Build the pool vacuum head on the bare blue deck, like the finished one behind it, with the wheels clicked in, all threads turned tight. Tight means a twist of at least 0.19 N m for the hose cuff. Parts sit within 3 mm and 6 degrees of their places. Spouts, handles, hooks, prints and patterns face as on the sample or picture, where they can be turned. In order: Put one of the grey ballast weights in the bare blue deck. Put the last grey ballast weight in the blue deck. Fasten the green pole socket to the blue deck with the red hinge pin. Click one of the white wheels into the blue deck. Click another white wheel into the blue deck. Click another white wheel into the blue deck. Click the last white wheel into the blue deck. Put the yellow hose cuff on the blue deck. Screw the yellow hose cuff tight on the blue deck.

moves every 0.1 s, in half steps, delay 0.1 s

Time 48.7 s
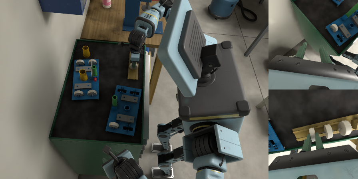C557 R519747451500600500505500600015e561688515 L492728311466582546582502558044e566690232

R497446474e479466487
R496458448500502500500
R493472422500504500500
R492480404
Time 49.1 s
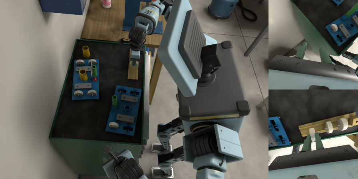C557 R518737447500600500505500600015e557682512 L492728311466582546582502558044e566690232

R494488396500502500500e415462431
R494492396498504500500e419464423
R492496396498504500500e427468419
R494498396e431474413
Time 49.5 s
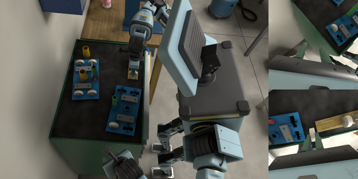C557 R517733424500600501508500600015e539674498 L492728311466582546582502558044e566690232

R494498396500502500500e436476408
R492498396498504500500e444482406
R492500396498504500500e450488404
R494502398498504500500e456492402
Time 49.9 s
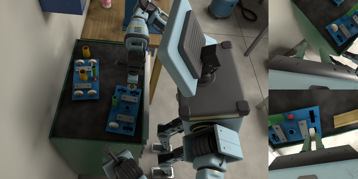C557 R515733405500600501510499600015e525669478 L492728311466582546582501558044e566690232

R494504398e464494401
R492504398500502502500e470494399
R492506396500504502500
R492508396
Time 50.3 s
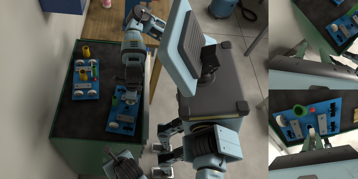C557 R514734380500600500512499599015e517668456 L492728311466582546582502558044e566690232

R494512400498502500500
R494514408498502500500
R495516430
R496516452500502502500e502506452
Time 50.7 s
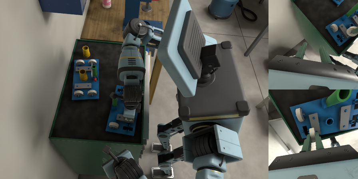C557 R513736359501600500515500599015e514670435 L492728311466582546582502558044e566690232

R497510476e503500474
Re502498494
hold
hold
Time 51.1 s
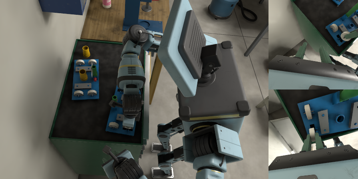C557 R512738352500600500515500599015e514671428 L492728311466582546582501558044e566690232

R498508502
R496514502
R498518502
R498520502500502500500
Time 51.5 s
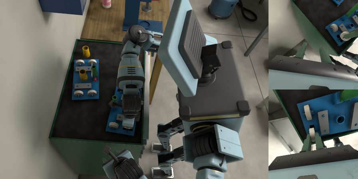C557 R512740352500600500515500599015e514672428 L492728311466582546582501558044e566690232

R500522502
R500522500
R500514500
hold
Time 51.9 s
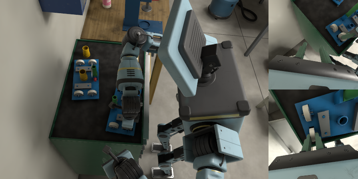C557 R512744353500600500516500599015e513674428 L492728311466582546582502558044e566690232

R500500500
hold
R500502500
R500510500
R500518500
R500522500
